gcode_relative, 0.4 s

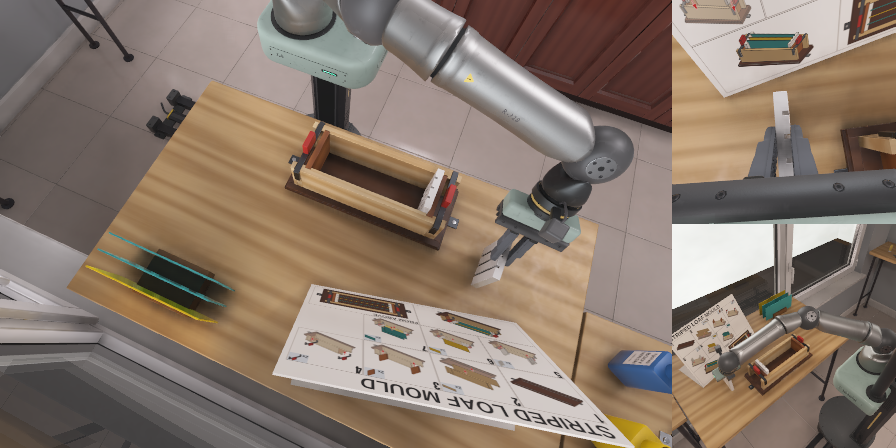R 459 605 111, 45 -2 -89, -5 -100 0, 13. Base. Camera 719 380 701, -31 -12 -94, -40 92 1

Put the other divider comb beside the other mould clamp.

G91 G1 X4.5 Y-30.5 Z71.4 A0.0 B0.1 C-12.4 S0.3
